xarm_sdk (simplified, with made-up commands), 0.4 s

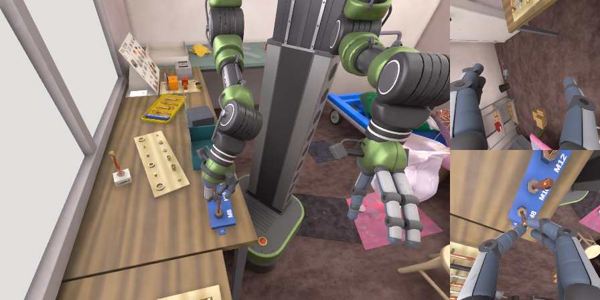R 427 77 120, -9 -3 -100, -99 11 9, 3, tips 0 -6 145, 12 10 144, -12 16 146. L 379 388 273, 62 35 -70, -61 -35 -71, 126, tips 0 75 145, 12 -74 147, -12 -74 147. Base. Camera 697 317 601, -58 -49 -65, -65 76 1
right.set_servo_cartesian([427.1, 76.8, 119.8, 175.1, -2.3, -96.1])
right.set_gripper_position(17)
right.move_thumb(0.0, -6.4, 145.2)
right.move_index(11.5, 10.4, 143.6)
right.move_middle(-11.5, 16.2, 146.4)
left.set_servo_cartesian([379.0, 388.5, 272.9, -134.8, 0.0, -60.2])
left.set_gripper_position(850)
left.move_thumb(0.0, 75.2, 145.4)
left.move_index(11.5, -74.1, 146.5)
left.move_middle(-11.5, -74.1, 146.5)
base.move(0.0, 0.0, 0.0)

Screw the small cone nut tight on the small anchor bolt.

right.set_servo_cartesian([432.6, 71.1, 116.9, 175.8, -2.6, -161.1])
right.set_gripper_position(0)
right.move_thumb(0.0, -8.9, 144.2)
right.move_index(11.5, -14.2, 130.4)
right.move_middle(-11.5, 16.1, 146.4)
left.set_servo_cartesian([379.4, 389.0, 272.5, -134.8, 0.0, -60.2])
